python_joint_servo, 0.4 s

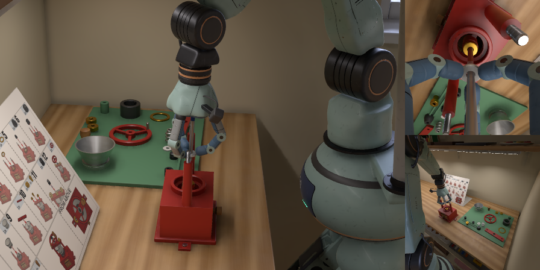R joints -36 11 112 -6 48 40, 341 255 158, 3 3 -100, 100 -1 3, 18, tips 0 -19 133, 14 7 133, -14 8 132. Torso joints 269. Base. Camera 312 1267 692, 0 -90 -44, -100 -3 4
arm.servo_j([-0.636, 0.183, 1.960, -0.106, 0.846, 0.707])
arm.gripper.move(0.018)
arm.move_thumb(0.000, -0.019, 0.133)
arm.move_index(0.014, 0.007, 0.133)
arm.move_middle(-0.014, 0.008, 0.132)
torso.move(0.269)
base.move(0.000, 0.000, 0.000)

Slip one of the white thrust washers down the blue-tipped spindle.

arm.gripper.move(0.025)
arm.move_thumb(0.000, -0.024, 0.133)
arm.move_index(0.018, 0.009, 0.133)
arm.move_middle(-0.018, 0.010, 0.132)
